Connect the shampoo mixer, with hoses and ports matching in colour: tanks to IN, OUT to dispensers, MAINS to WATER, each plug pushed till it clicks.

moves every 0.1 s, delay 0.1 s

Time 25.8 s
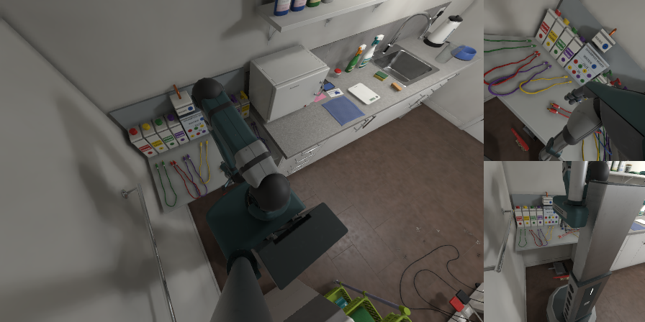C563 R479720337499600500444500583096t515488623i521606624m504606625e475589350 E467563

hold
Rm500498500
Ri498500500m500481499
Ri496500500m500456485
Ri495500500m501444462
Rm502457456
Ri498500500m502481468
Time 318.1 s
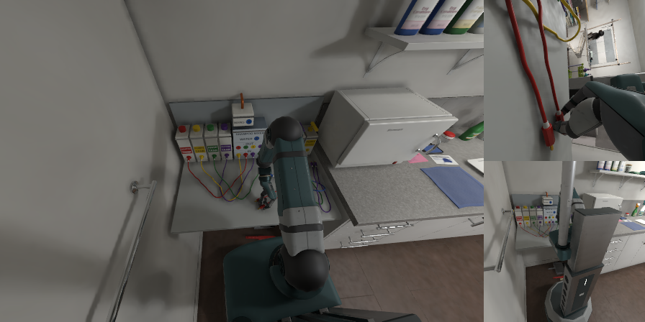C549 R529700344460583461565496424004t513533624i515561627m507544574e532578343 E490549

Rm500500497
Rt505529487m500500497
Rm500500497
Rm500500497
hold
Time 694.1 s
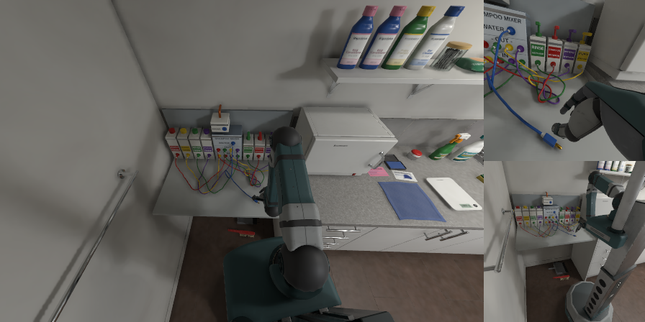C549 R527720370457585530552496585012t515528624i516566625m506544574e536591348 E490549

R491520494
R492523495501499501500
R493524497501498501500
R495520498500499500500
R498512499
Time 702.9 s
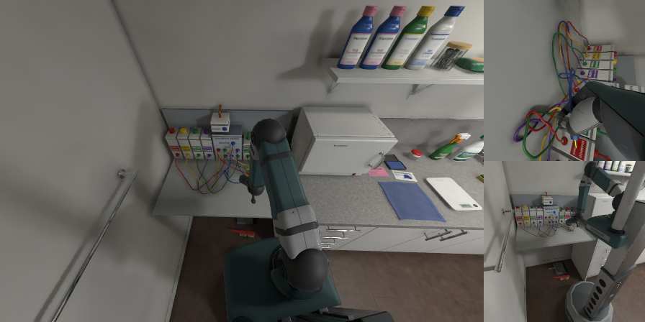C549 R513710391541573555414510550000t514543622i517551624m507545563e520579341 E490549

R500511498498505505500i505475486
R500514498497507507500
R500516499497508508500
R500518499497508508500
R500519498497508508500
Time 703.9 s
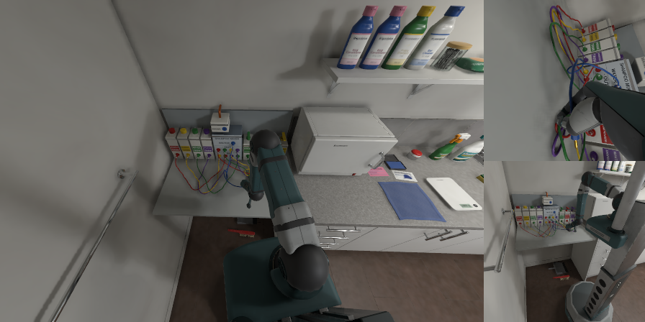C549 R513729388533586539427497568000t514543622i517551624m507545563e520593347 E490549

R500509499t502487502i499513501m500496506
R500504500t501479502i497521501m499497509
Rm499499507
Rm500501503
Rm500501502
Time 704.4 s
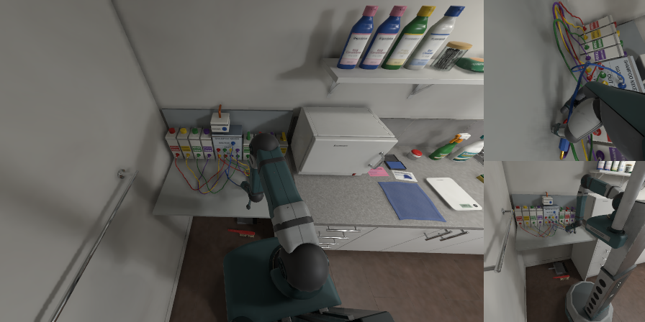C549 R513732388533587538428497569016t515525624i515570625m506542572e520598348 E490549

hold
R500498499m500501502
R499494499
R498489498
R497482496500499500500
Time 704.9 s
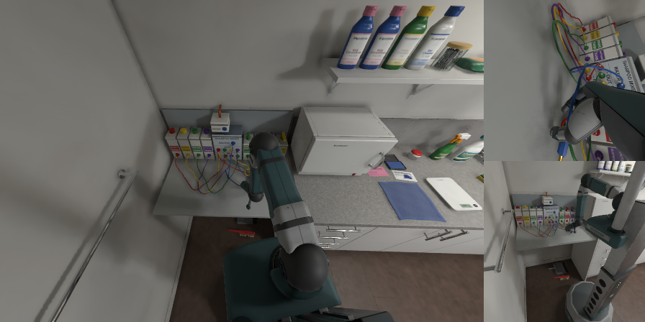C549 R513730388532587538428497569021t515522624i515572625m507543574e520595347 E490549

R496476495
R495472494500499500500
R496473494500499500500
R497478495500499500500
R498485497t500503500i501497500
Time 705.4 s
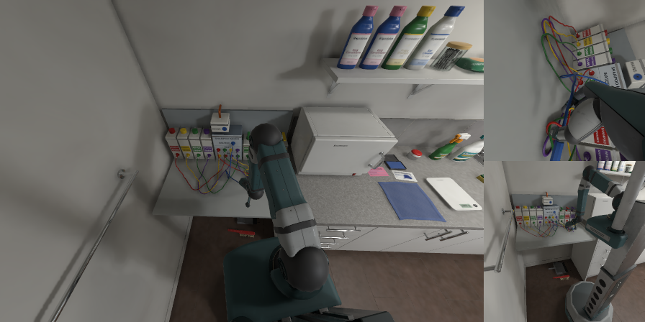C549 R511718385531587539426496568021t515522624i515572625m507543574e519585343 E490549

R499492499t500508499i501492499m500500498
Rt501513498i502488498m500500497
Rt501510498i501491498m500500497
Rt500504500i500497500m500500497
Rm500500497
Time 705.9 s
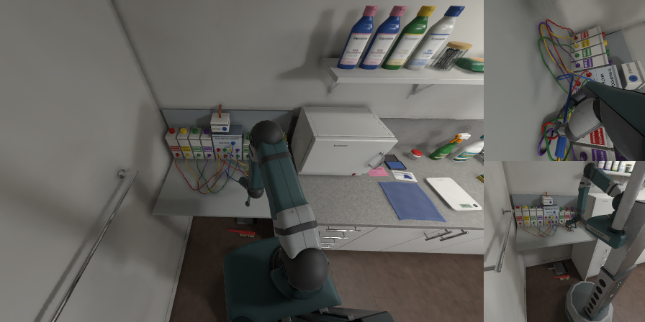C549 R510715385531587539426496567004t516533622i517562623m507543571e519581341 E490549

Rt499498501i499502501m500500497
Rm500500497
Rm500500499
Rm500500501
Rt500498501i500502501
R500501499499502502500t500492501i500508501m500500502
R500502499499505505500t500485501i500514501m500500502
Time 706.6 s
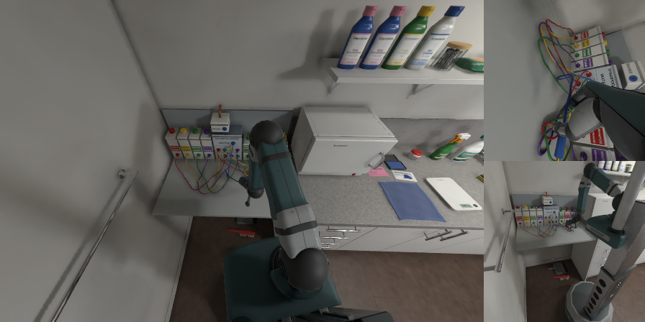C549 R510715385531587539426496567009t515530624i516565625m507543568e519581342 E490549

R501502498498508508500t500485500i500514500m500500502
R501503497497510510500m499500505
R502503496496512511500
R502504496496512512500
R502504496497512512500
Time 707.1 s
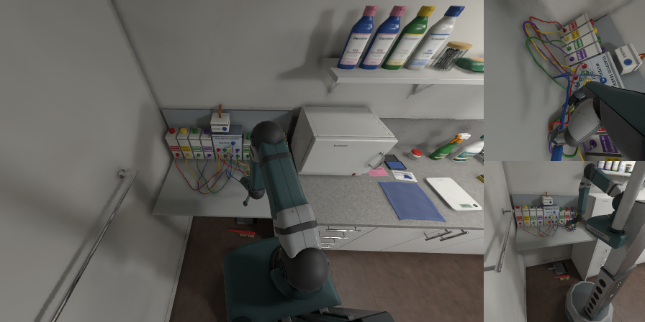C549 R510717383522593530440489579032t515514624i516580625m506543574e520582342 E490549

R502504496497512512500
R502504496497513512500
R502504496497513512500
R502504496497512512500
R503504496496512511500
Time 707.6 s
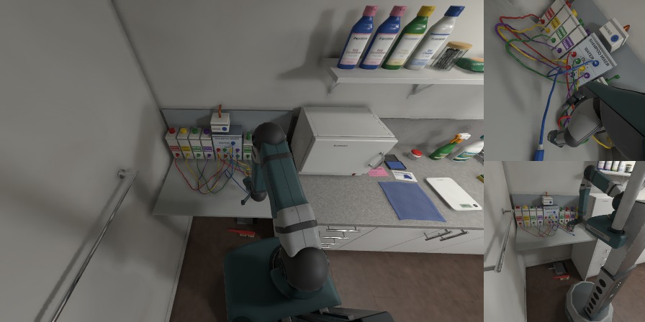C549 R511719380506598520465483592032t515514624i516580625m506543574e522584344 E490549

R503504495496513512500
R503504495497513512500
R502504496497513512500
R502504496497512511500
R502505496498512511500
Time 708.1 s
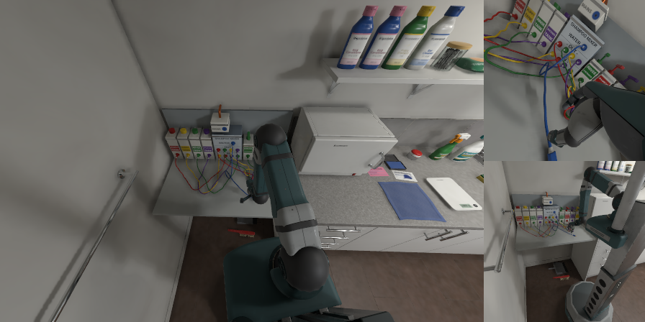C549 R511721378490598515488484598032t515514624i516580625m506543574e523586345 E490549

R503505495498513512500
R503505495497513512500
R502504495497513512500
R502505495497512511500
R502505495498512511500
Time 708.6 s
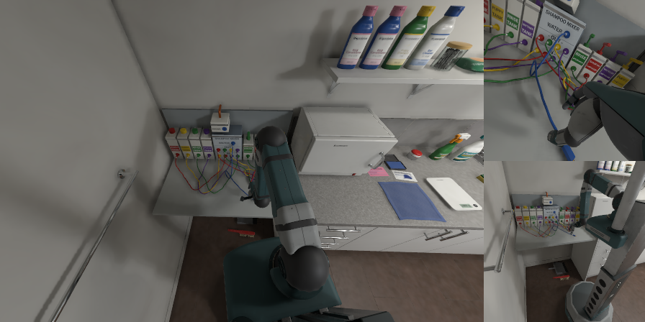C549 R511724376473595514514489599032t515514624i516580625m506543574e524589346 E490549

R503505495498512511500
R502504496498510509500
R501503497498506506500
R500501499499503503500
hold
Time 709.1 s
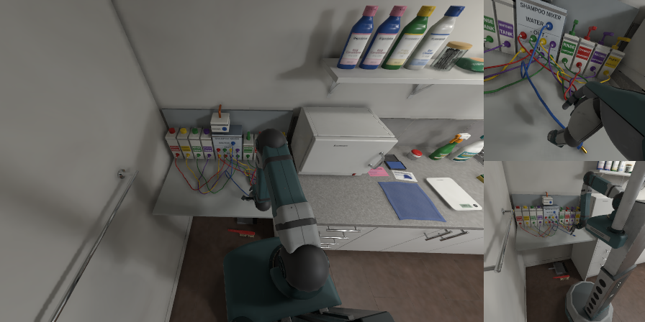C549 R512726374461591516531496595032t515514624i516580625m506543574e525593348 E490549

hold
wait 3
R502496500t500513500i500489500
R504491500500501500500
R508486499501503501500t500512500i500488500
R513485498501505502500t500506499i500494499m500500499
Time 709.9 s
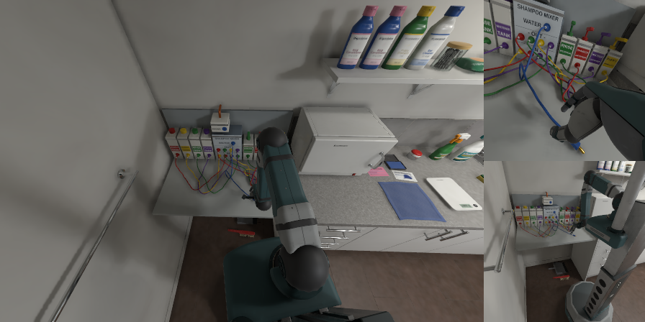C549 R513723374461591517532497595018t515524624i516571625m506543574e525591347 E490549

R518486498501507503500t499502500i499497500m501500500
R521488499501508503500t500507498i500492498m500500499
R522491499502509503500t501517495i502482495m500500497
R521495498502509503500t500503499i500497499m500500501
R519500498501508503500t501509498i501492498m500500499
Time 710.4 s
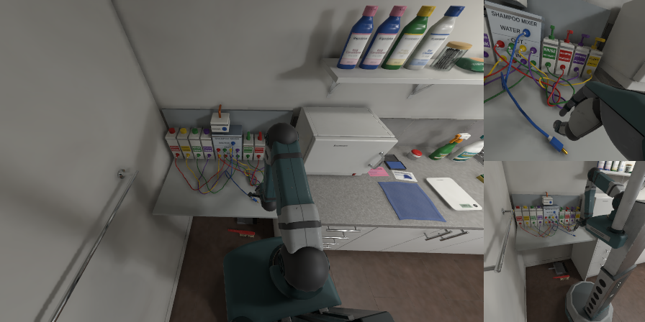C549 R522717373459588524545496589000t516537621i517556622m506543572e532586346 E490549

R516503499501506502500t499489503i498511503m500500502
R511504500501504501500
R506505500
hold
hold
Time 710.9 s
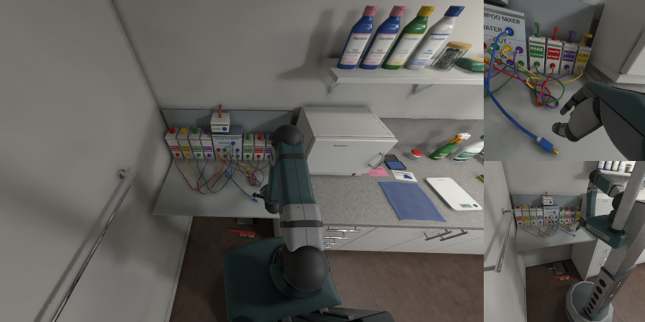C549 R528718373459586529552496586011t515528624i515565625m506543574e537589348 E490549

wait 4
R499501499
R497503497500499500500
R494505496500498500500
R492508496500498500500
R490511495500497500500
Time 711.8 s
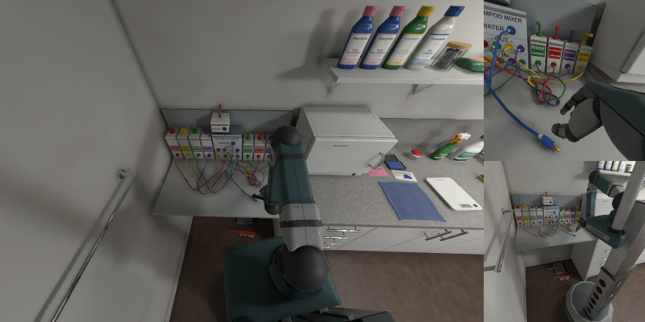C549 R527720372458586528551496586012t515527624i515566625m506543574e536590348 E490549

R490514494500497500500
R490516494500497500500
R492519495
R493520496500498500500
R496516498
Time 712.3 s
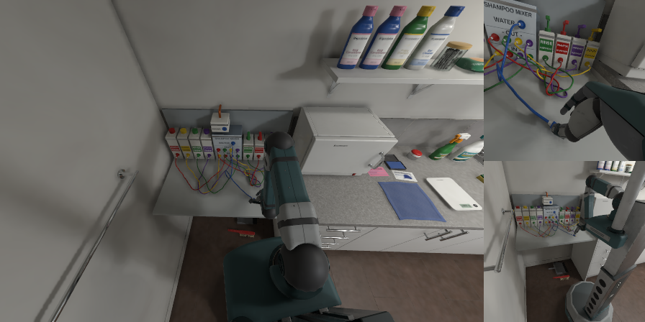C549 R522727369457587526547496588012t515527624i515566625m506543574e532599350 E490549

R498511499
R500506500
hold
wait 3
R499501499
Rt500505500i500497500
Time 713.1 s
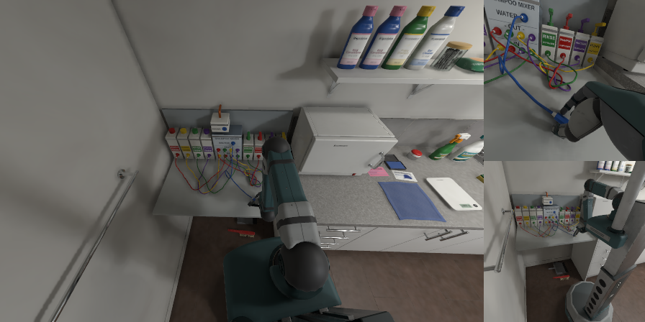C549 R521732369457586526545496589012t515527624i515566625m506543574e531604351 E490549

hold
R500501500500500500500i501496500
Rt499504500i500496500
Rt499504500
Ri500496500
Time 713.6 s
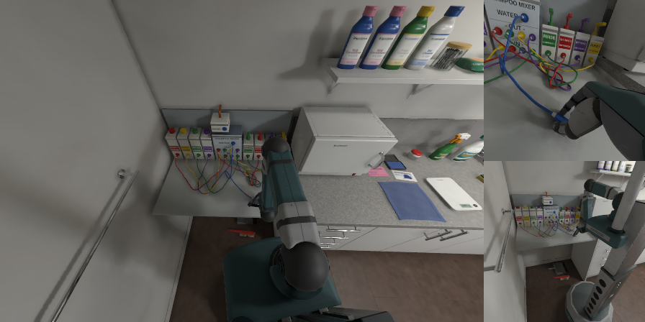C549 R521732368457586526545496589005t516532624i515562625m506543574e531605351 E490549

Rt499501500i500499500
Rt500505498i501494498m500500499
Rt500510497i502490497m500500497
Rt500511496i502490496
R500501500500499499500t500512497i501490497m500500497
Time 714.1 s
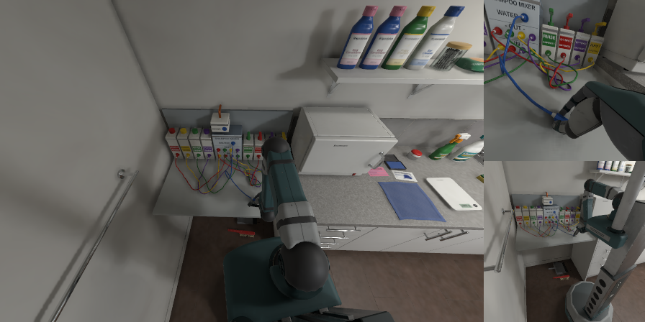C549 R521733368457586525545496589003t516533624i516560625m506543573e531605351 E490549

R500500502498497496500i501490497m500500497
R500500504497493493500t500510497i501491497m500500497
R499500507496490490500t500511497i502489497m500500497
R499499508495488488500t499510497i501491497m500500497
R499499508496486487500t500511497i502490497m500500497
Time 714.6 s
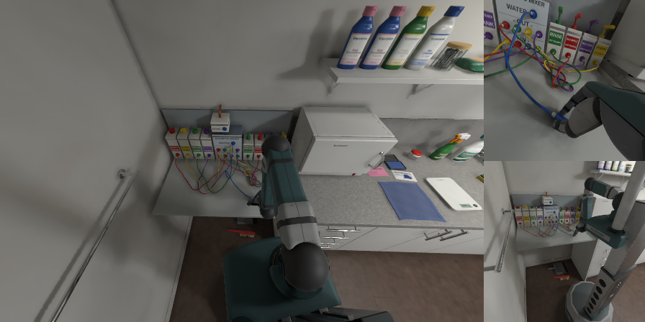C549 R521733369463591519537496593002t517534624i516560625m506544568e531601351 E490549

R499500507497486487500t499509497i501491497m500500497
R499500506497485487500t499508498i501492498m500500497
R498500506497485488500t500507498i501494498m500501498
R498500506498485488500t499506498i501495498
R498500506500485489500t500505499i501496499
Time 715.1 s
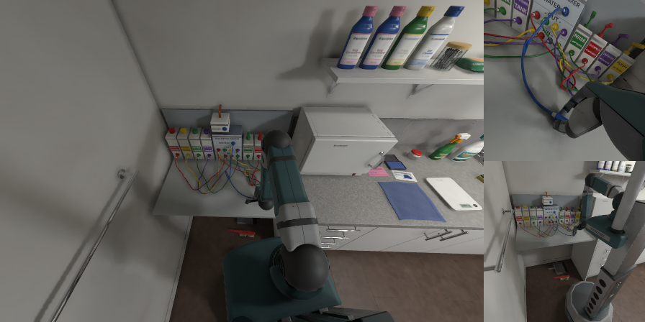C549 R521732372482598506512496599003t516534624i516560625m507544564e530595349 E490549

R498500504500485489500m500500501
R498500504501485489500
R499500504501485489500m500500502
R499500505502485489500i500494498
R498501504503485489500i500495498
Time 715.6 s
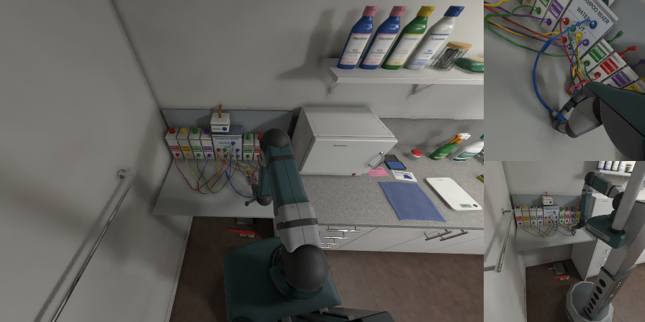C549 R521732374501600504484496599003t516534624i516561626m507544565e528593348 E490549

R498501504503485489500i501494498
R499501503503485489500t499506498i501493498
R499501504504485489500t499508498i501492498m500500499
R499501503506485489500t499509497i501491497m500500498
R499502503506486489500t499510497i502490497
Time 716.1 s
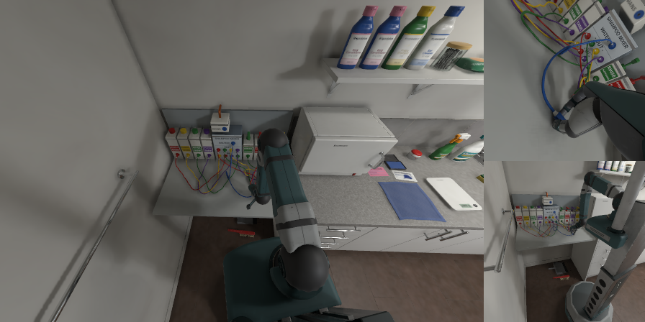C549 R521732377520597514455497589003t517534624i516560625m507544565e526593348 E490549

R499502502507486489500t499508497i501491497
R499502503508486489500t499509497i502490497m500501499
R499502503508487489500t499510497i502489496
R499502503509488490500
R499502503509489491500
